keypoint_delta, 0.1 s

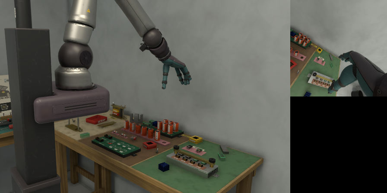R 131 208 1181, 11 99 -1, 78 -8 61, 96, tips 15 -12 123, 21 106 124, 4 106 125, -13 107 122, -28 104 102. Base. Camera 574, 1 22 98, 100 -2 0

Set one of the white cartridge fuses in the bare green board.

R456462550506502503504496504 B500500500
